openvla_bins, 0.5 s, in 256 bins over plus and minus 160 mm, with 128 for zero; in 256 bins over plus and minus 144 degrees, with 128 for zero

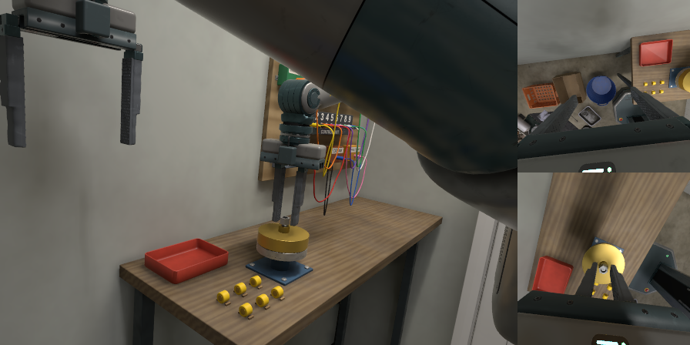R 59 98 770, -10 98 18, 90 16 -41, 31. L -233 -47 456, -9 98 18, 62 -8 78, 128. Base. Camera 349, 9 -98 -18

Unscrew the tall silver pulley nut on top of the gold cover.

127 129 128 122 182 138 62 128 128 128 128 128 128 255 128 128 128
